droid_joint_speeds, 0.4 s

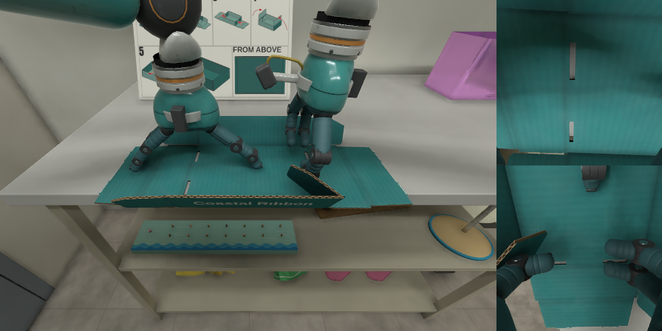R joints 84 45 -81 98 83 -73 70, 451 -81 837, 0 8 -100, 100 0 0, 46, tips 0 -32 129, 12 31 131, -12 31 130. L joints 79 39 -78 90 -105 78 -22, 469 88 796, 2 1 -100, -2 -100 -1, 126, tips 0 102 125, 12 -102 128, -12 -102 128. Torso joints 474. Base. Head 0 40. Camera 191 1 1036, 77 0 -64, 0 -100 0

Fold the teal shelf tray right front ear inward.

[0.04, 0.18, 0.10, -0.15, 0.17, -0.08, -0.30, 0.64, 0.000, 0.000, 0.000, 0.000, 0.000, 0.000, 0.000, 0.000, 0.000, 0.00, 0.00, 0.00, 0.00, 0.00, 0.00, -0.01, 0.00, 0.000, 0.000, 0.000, 0.000, 0.000, 0.000, 0.000, 0.000, 0.000, 0.000, 0.000, 0.000, 0.000, 0.00, 0.00]
